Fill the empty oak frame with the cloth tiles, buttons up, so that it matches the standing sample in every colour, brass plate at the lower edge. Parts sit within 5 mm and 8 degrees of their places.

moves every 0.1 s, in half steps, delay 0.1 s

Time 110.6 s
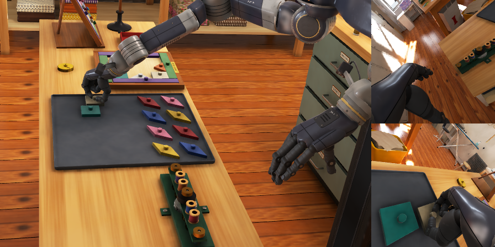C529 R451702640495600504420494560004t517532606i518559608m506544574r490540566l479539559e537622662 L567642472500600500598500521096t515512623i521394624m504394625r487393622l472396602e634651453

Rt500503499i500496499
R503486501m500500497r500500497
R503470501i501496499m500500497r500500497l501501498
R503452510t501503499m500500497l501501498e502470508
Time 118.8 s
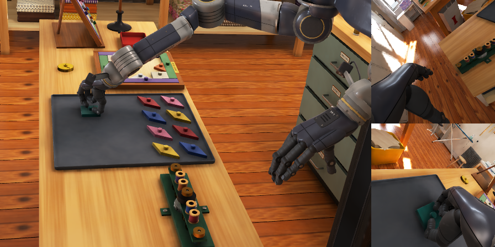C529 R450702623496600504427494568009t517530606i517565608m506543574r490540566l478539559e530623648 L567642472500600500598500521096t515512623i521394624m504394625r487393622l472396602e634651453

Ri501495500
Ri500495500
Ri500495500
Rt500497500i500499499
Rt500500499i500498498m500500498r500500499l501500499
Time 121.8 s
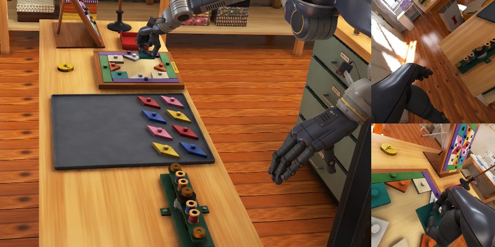C529 R487690712496600504428494569002t518534606i518559608m506544567r490541560l478540554e581607693 L567642472500600500598500521096t515512623i521394624m504394625r487393622l472396602e634651453

R526516557
R517522534
R507522515
R503514503
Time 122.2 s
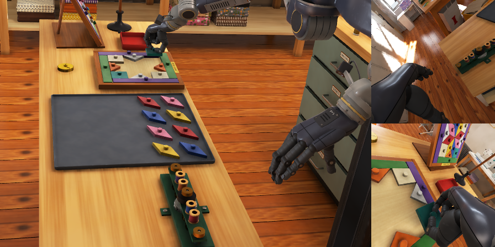C529 R493693725496600504428494570002t518534606i518559608m506544567r490541560l478540554e586611695 L567642472500600500598500521096t515512623i521394624m504394625r487393622l472396602e634651453

hold
hold
hold
R500506494501496502500
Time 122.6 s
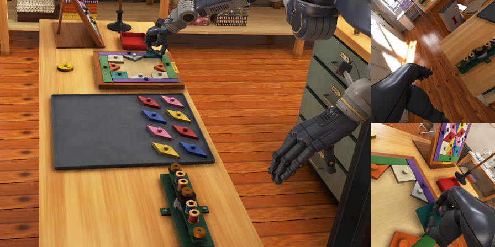C529 R493695725496600504428494570002t518534606i518559608m506544567r490541560l478540554e586613695 L567642472500600500598500521096t515512623i521394624m504394625r487393622l472396602e634651453

R496512489501492502500
R497514490e491502499
R501512497e491500499
R502510499e494508500
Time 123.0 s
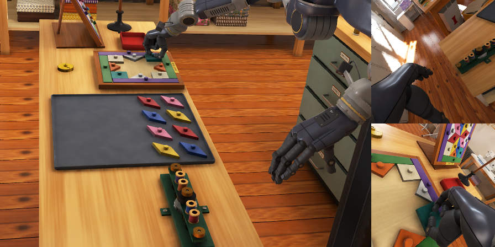C529 R492698724495600504426494567002t518534606i518559608m506544567r490541560l478540554e585614695 L567642472500600500598500521096t515512623i521394624m504394625r487393622l472396602e634651453

R502510499
R503506501
R506504504
R508502506t499501500i500497499m500500501
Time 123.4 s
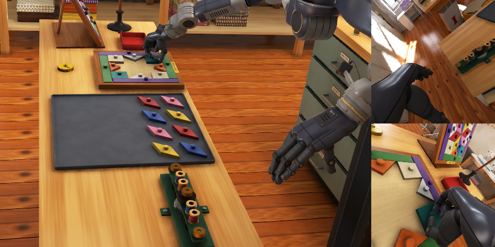C529 R493700724495600504426493567002t518534606i518559608m506544567r490541560l478540554e585615695 L567642472500600500598500521096t515512623i521394624m504394625r487393622l472396602e634651453

R506500504i500498499
Rt500501500i500499500
Rt500499500i500501500m500500499
Rt500498500i500502500
Rt500497501i500502500
Rt500498500
R502498499t500496501i499503500
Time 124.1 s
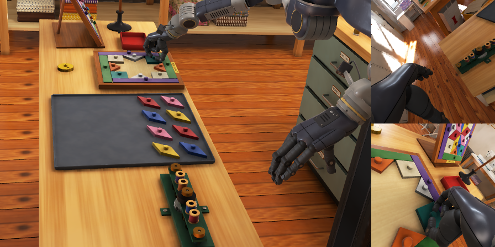C529 R493700725495600504426493567006t518532606i518561608m506544567r490541560l478540554e585616695 L567642472500600500598500521096t515512623i521394624m504394625r487393622l472396602e634651453

R502488499i500503500
R501474497t500496500
R502458487500496500500t500500499i500502500m500500503r500500502l500500502
R503448470500494500500t500501500m500499505r500500504
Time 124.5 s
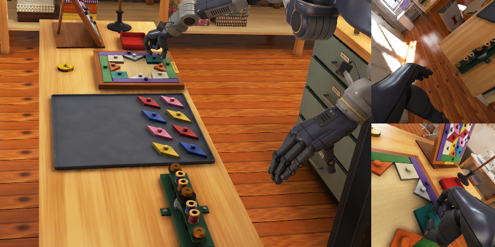C529 R493695724495600504425494566011t518528606i518564608m506544567r490541560l478540555e587613695 L567642472500600500598500521096t515512623i521394624m504394625r487393622l472396602e634651453

R500458439500490500500m500500506r500499504e508460498
R499476412500488500500l500500502e505464496
R499490398500486500500m500500503r500500502e497482497
R499496393500486500500r500500502e495492497
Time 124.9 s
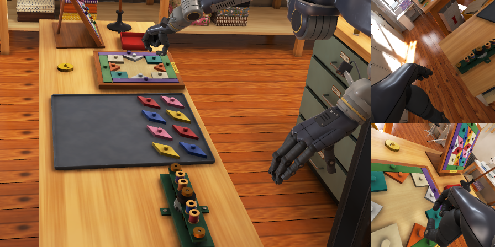C529 R493689710495600504421493561010t518529607i518565608m506544573r490540564l478540557e588607695 L567642472500600500598500521096t515512623i521394624m504394625r487393622l472396602e634651453

R499498391500486500500l500500501e489496497
R499498393497488499500e482500497
R499498393497488499500l501499502e478502497
R499500393500486500500e471506495
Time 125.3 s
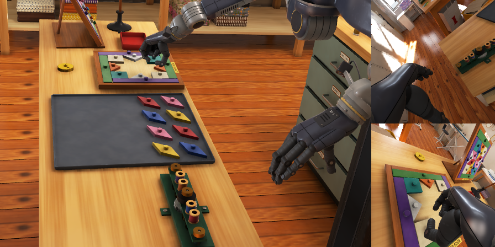C529 R492689683494600503414494551010t518529607i518565608m506543574r490540566l478540559e585606694 L567642472500600500598500521096t515512623i521394624m504394625r487393622l472396602e634651453

R499500393500486500500l501499501e464510493
R499500393500486500500e457510489
R498500396500486500500e451512486
R499502399498486501500e451514484
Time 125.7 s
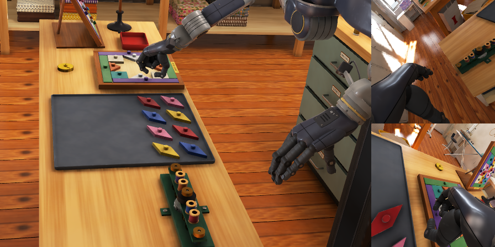C529 R492689663494600503410493543010t518529607i518565608m506543574r490540566l479539560e579607693 L567642472500600500598500521096t515512623i521394624m504394625r487393622l472396602e634651453

R500512416497488499500
R500526435499488498500
R500532462500488500500
R501532485500492500500
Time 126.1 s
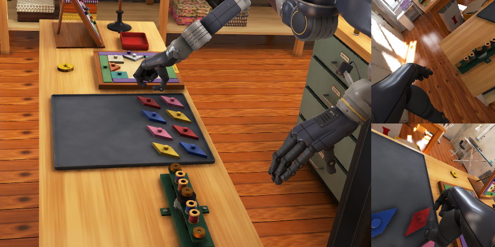C529 R492694645494600502406494533010t518529607i518565608m506543574r490540566l479539560e569613689 L567642472500600500598500521096t515512623i521394624m504394625r487393622l472396602e634651453

R503518495
hold
hold
hold
R501514502
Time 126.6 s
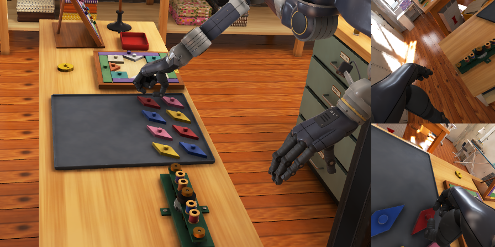C529 R492696644494600502405494532010t518529607i518565608m506543574r490540566l479539560e568615689 L567642472500600500598500521096t515512623i521394624m504394625r487393622l472396602e634651453

R501526502e495516497
R500526500e492514496
R500518500
R502510499
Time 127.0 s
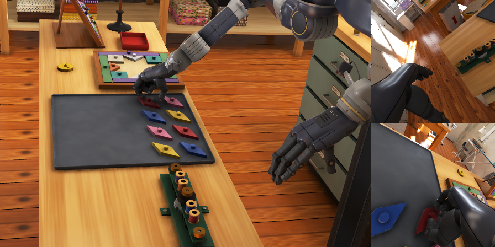C529 R491702644495600502405494532010t518529607i518565608m506543574r490540566l479539560e567619689 L567642472500600500598500521096t515512623i521394624m504394625r487393622l472396602e634651453

hold
R503500501t500504500i500495500
Rt500504500
Ri501495500
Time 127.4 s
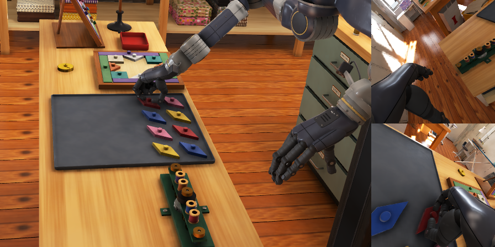C529 R492702644495600502405494532007t518531606i518563608m506543574r490540566l479539560e567619689 L567642472500600500598500521096t515512623i521394624m504394625r487393622l472396602e634651453

Ri501495500
Rt500499501i501495500
Rt500498500i500499499
Rt500501499i500498498m500500499r500501498l500500499
Rt500502498m500500497r500500497l500500497
R502498499t500504499i500497499
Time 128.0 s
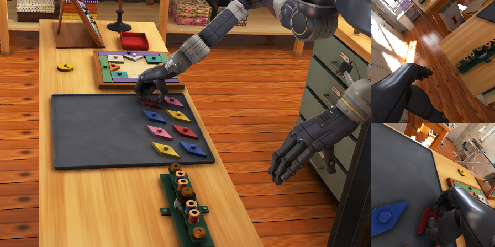C529 R492702644495600502405494532003t518533606i518558608m506543574r490540565l479539559e567619689 L567642472500600500598500521096t515512623i521394624m504394625r487393622l472396602e634651453

R502488499m500500497r500500497
R501474502m500500497r500500497l500500498
R501456508i501496499m500500497l501501498
R501446516500502500500m500500497r500500497l501501498e511456503
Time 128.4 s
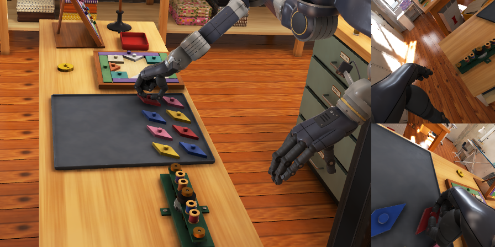C529 R491698645494600502405494532002t518534606i518558608m506543569r490540562l479539556e568617689 L567642472500600500598500521096t515512623i521394624m504394625r487393622l472396602e634651453

R498452545500508500500e523456507
R494468573500512500500t500503499m500501498r499501498l500501498e533468511
R492484593498514501500e537480511
R492494599498514501500e535486510
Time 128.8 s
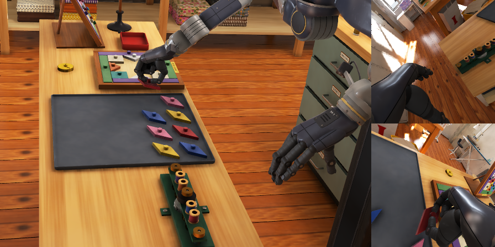C529 R490689656494600502408494538002t517534606i519558608m506544567r490540559l479541554e573609691 L567642472500600500598500521096t515512623i521394624m504394625r487393622l472396602e634651453

R492498599500514500500i500496498m500500499r500502499e530492509
R492498599501514502500e523498507
R492500595501514502500e518496505
R494502588502514499500
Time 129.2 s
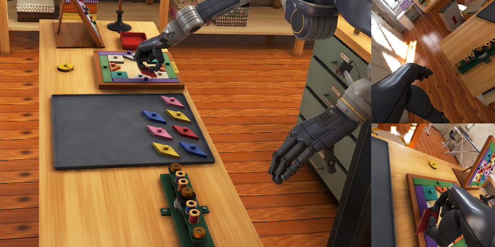C529 R488689678494600502413494548002t517534606i518558608m506544566r490542558l479541553e580607693 L567642472500600500598500521096t515512623i521394624m504394625r487393622l472396602e634651453

R494508573502514499500
R495516558500512500500
R498522534500508500500
R502522514501506502500
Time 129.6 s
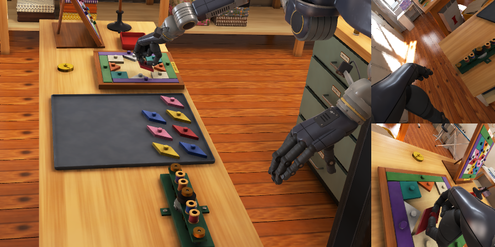C529 R486692693495600503417495556002t517534606i518558608m506544565r490542558l479541553e581608693 L567642472500600500598500521096t515512623i521394624m504394625r487393622l472396602e634651452

R503514503
hold
hold
hold
R498504501502502499500e486498496
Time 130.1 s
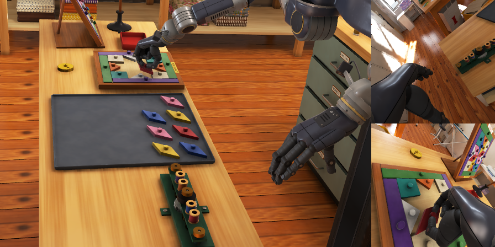C529 R487695694495600503418494558002t517534606i518558608m506544565r490542558l479541553e581611694 L567642472500600500598500521096t515512623i521394624m504394625r487393622l472396602e634651452

R495512504502504499500
R497514503
R501512502
R503510501
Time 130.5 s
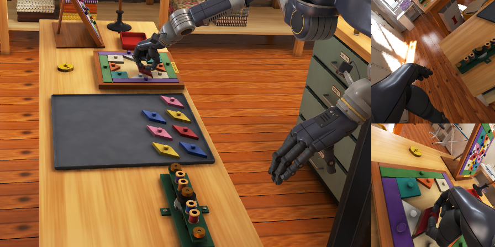C529 R486698695495600504419494559002t517534606i518558608m506544565r490542558l479541553e579613693 L567642472500600500598500521096t515512623i521394624m504394625r487393622l472396602e634651453

R504510499
R503508497
R503504495
R503500495
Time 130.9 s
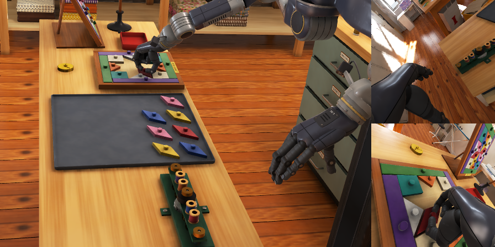C529 R486700695495600504419494559002t517534606i518558608m506544565r490542558l479541553e579614693 L567642472500600500598500521096t515512623i521394624m504394625r487393622l472396602e634651453

R503500497500498500500i501497499
R504500499t500501500i500499500
Rt500499500i500501500
Rt500497500i499502500
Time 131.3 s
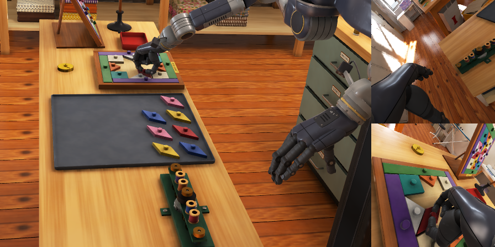C529 R486700694495600504419494558003t517533606i518558609m506544565r490542558l479541553e579615693 L567642472500600500598500521096t515512623i521394624m504394625r487393622l472396602e634651453

Rt500496501i500503500
Rt500497500
R502498499t500496501i500505500
R502488499t500496500m500499504r500500502l500498502
R501474497500498500500t500496500i499503499m500500506r500501504l500499504
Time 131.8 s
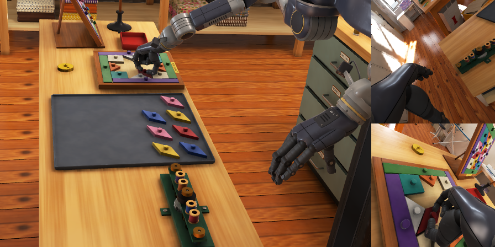C529 R486700694495600504419494558008t517530606i518562609m506544565r490542558l479541553e579615693 L567642472500600500598500521096t515512623i521394624m504394625r487393622l472396602e634651453

R503458491500492500500t500500499m500500506r500498506e508464499
R507452475500484500500t500502500m500500505l500500503
R510460446500474500500m500500502r500500502
R512474420500466500500m500500502r500500502l500500502e510476499
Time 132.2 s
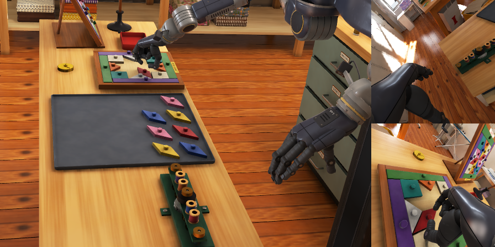C529 R487692692495600504415494553011t517528606i517565608m506544572r490541564l478540557e581608693 L567642472500600500598500521096t515512623i521394624m504394625r487393622l472396602e634651453

R514488407500464500500e504482499
R516496400498466501500e497494499
R516498400498466501500r500499501l501499501e493498498
R516500400500464500500e486500496
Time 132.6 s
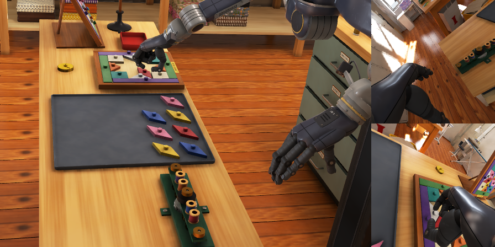C529 R490689669494600502404494527010t518529607i517565608m506544574r490541565l478540559e582605693 L567642472500600500598500521096t515512623i521394624m504394625r487393622l472396602e634651453

R516500400500464500500e481498493
R516498400497466499500e477498493
R515498403498466501500e472498490
R515498403500464500500e467500489
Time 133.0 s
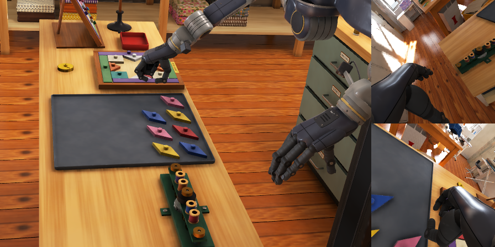C529 R493689650494600501400494503010t517529606i517565608m506544574r490540566l479539560e578604692 L567642472500600500598500521096t515512623i521394624m504394625r487393622l472396602e634651453

R517500402500464500500e462502487
R516500400498466501500e457500482
R516500400498466501500e450500476
R516498400500464500500e450500476
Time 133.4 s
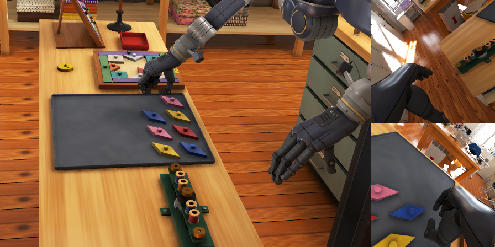C529 R496689625494600499404494473010t517529606i517565608m506544574r490540566l479539560e567604688 L567642472500600500598500521096t515512623i521394624m504394625r487393622l472396602e634651453

R516500405500464500500e446500469
R515504409499466498500
R512514425498466501500
R510524444498466501500
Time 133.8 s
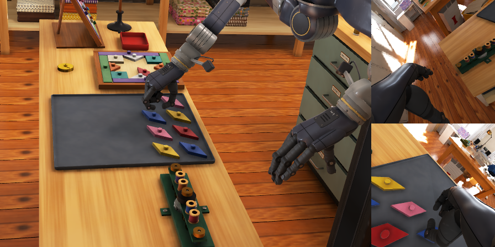C529 R499690605495600497414494449010t517529606i517565608m506544574r490540566l479539560e556605681 L567642472500600500598500521096t515512623i521394624m504394625r487393622l472396602e634651453

R507530468500474500500
R504528486500482500500
R503518497
R503504501498498501500
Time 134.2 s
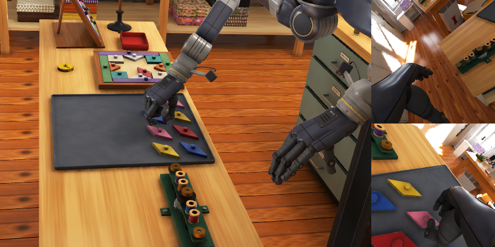C529 R500696598496600496425494434010t517529606i517565608m506544574r490540566l479539560e552605677 L567642472500600500598500521096t515512623i521394624m504394625r487393622l472396602e634651453

hold
hold
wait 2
R501500502
R501502502
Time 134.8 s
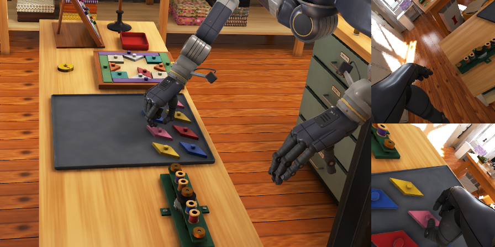C529 R500696598495600496425494434010t517529606i517565608m506544574r490540566l479539560e552606678 L567642472500600500598500521096t515512623i521394624m504394625r487393622l472396602e634651453

hold
hold
hold
R501512502
R501526502
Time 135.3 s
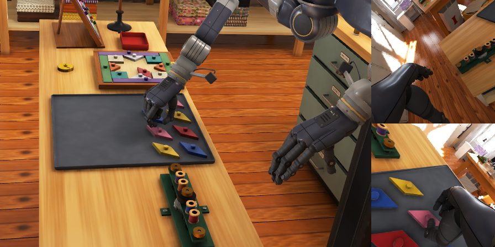C529 R500697598495600496425494434010t517529606i517565608m506544574r490540566l479539560e552606678 L567642472500600500598500521096t515512623i521394624m504394625r487393622l472396602e634651453

R501526502
R501518502
R503510501
hold
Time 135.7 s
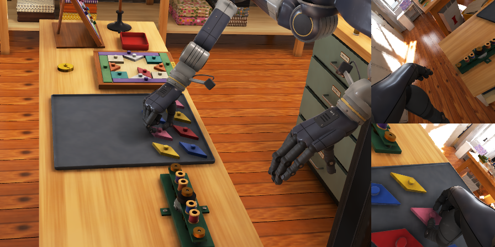C529 R500702598496600496425494434010t517529606i517565608m506544574r490540566l479539560e552612678 L567642472500600500598500521096t515512623i521394624m504394625r487393622l472396602e634651453

hold
Rt500503501i500496500
Rt500504501i500495500
hold
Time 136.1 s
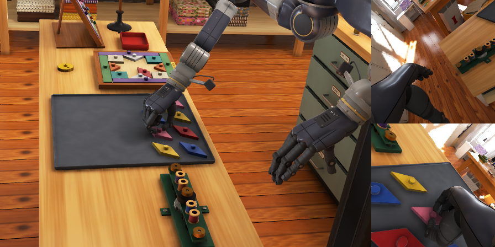C529 R500702599495600496425494434006t517531606i518562608m506544574r490540566l479539560e552612679 L567642472500600500598500521096t515512623i521394624m504394625r487393622l472396602e634651453

Ri501495500
Rt501502500i501495500
Rt501497500i501495500
Rt500499500i500499499
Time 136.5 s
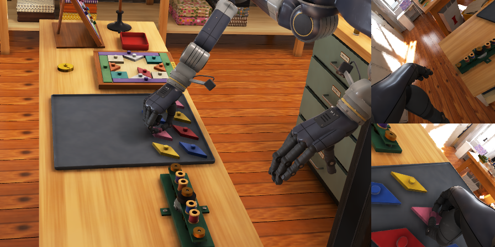C529 R500702599495600496425494434003t517533606i519558608m506544574r490540566l479539560e552612679 L567642472500600500598500521096t515512623i521394624m504394625r487393622l472396602e634651453

Rt500502499i500498498m500500497r500500497l500500498
R503500501
R503488501i500497499m500500497r500500497l501500497
R501474502t500503499m500500497r500500497l501501497
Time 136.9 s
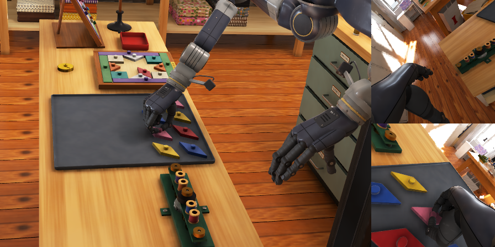C529 R500702599496600496425494434002t517534606i518558608m507544571r490540564l479539558e552612679 L567642472500600500598500521096t515512623i521394624m504394625r487393622l472396602e634651453

R500456506500504500500i501496499m500500497r500500497e502448493
R497444518500508500500m500500497r500500497l500500498e515450501
R492452547500516500500i501496498m500500497l500500498e536470520
R483468577500526500500r500501498l500501498e547480529
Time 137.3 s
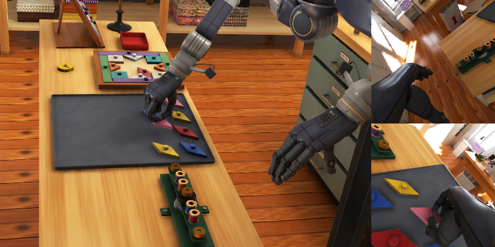C529 R499692601495600496422494438002t517534606i519558608m507544568r491540560l479539555e554603679 L567642472500600500598500521096t515512623i521394624m504394625r487393622l472396602e634651453

R479484593500528500500e546480525
R477496598500528500500e543488524
R475500600500530500500m500501499r499501499e544506526
R477500600500530500500e544514526
